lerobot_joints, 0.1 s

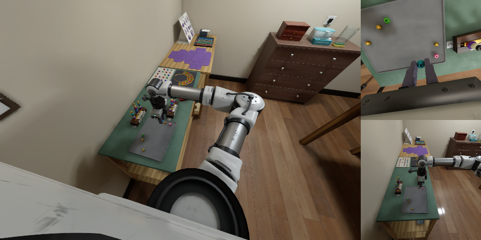R joints 26 91 -93 113 -90 87 -2, 630 232 113, 0 0 -100, 100 0 0, 18. Torso joints 633. Base. Camera 243 19 658, 60 16 -79, 25 -97 0
{"j1.pos": 25.8, "j2.pos": 90.7, "j3.pos": -93.2, "j4.pos": 113.3, "j5.pos": -90.3, "j6.pos": 87.0, "j7.pos": -2.3, "grip.pos": 16, "t1.pos": 633.4, "forward.pos": 0.0, "left.pos": 0.0, "turn_left.pos": 0.0}

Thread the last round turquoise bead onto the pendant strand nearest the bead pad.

{"j1.pos": 24.4, "j2.pos": 92.2, "j3.pos": -91.5, "j4.pos": 104.0, "j5.pos": -88.3, "j6.pos": 88.1, "j7.pos": -10.3, "grip.pos": 12, "t1.pos": 633.4, "forward.pos": -0.2, "left.pos": 0.1, "turn_left.pos": 0.0}
